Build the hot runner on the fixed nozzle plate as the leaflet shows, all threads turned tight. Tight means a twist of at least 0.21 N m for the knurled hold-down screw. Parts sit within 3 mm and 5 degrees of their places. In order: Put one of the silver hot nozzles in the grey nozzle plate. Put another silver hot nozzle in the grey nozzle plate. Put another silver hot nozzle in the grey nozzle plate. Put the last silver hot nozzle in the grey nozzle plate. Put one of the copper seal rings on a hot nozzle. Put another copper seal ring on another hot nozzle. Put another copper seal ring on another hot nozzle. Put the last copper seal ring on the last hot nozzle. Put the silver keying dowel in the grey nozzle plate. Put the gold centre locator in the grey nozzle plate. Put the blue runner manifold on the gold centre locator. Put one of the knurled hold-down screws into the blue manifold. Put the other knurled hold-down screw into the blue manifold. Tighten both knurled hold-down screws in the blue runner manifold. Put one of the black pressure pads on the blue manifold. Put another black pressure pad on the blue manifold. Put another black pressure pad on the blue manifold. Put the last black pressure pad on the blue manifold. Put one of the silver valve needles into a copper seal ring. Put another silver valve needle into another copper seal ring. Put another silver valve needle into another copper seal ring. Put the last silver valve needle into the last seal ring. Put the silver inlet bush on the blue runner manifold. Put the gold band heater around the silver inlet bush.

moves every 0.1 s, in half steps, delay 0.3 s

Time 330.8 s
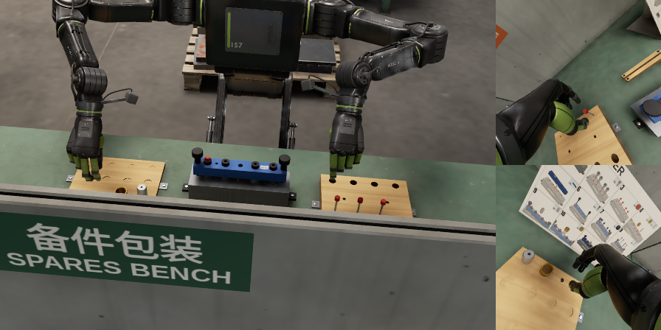C542 R413740504500600499492499400026t515527625i524567625m506567625r490540566l478539559e385679599 L560722492499600500513500599021t515479625i515428625m506457574r491460565l479461559e620679566

L591510479500496500500e519512521
L570526483500496500500
L543540488
L519550497
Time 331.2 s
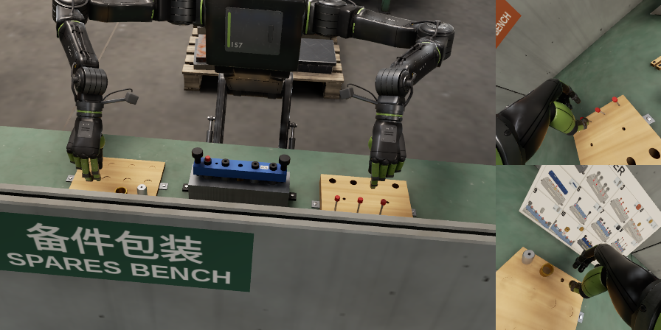C542 R413740504500600500492500400026t515527625i524567625m506567625r490540566l478539559e385679599 L582723486500600500510500600021t515479625i515428625m506457574r491460565l479461559e627681573

L503542503
L498528504
L500514503
hold
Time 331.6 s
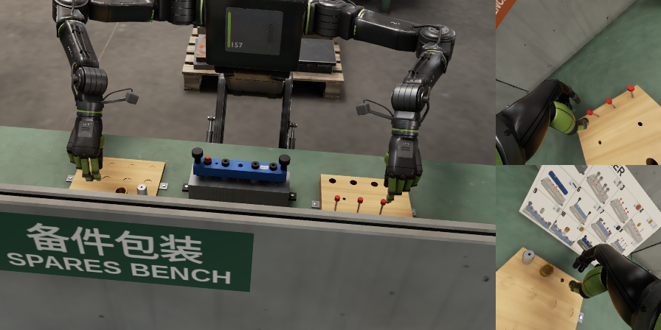C542 R413740504500600499492499400026t515527625i524567625m506567625r490540566l478539559e385679599 L590731484499600500508500600021t515479625i515428625m506457574r491460565l479461559e629685575

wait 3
L499498501
L497498503
L497498503
hold
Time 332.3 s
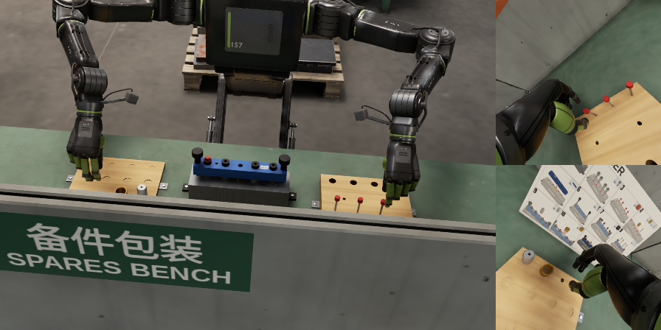C542 R413740504500600499492499400026t515527625i524567625m506567625r490540566l478539559e385679599 L590735484500600500508500600021t515479625i515428625m506457574r491460565l479461559e630686576

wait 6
L499506501t500494500i500504500
L499516501
L500520503i500504500
L500516503t500495500i500505500
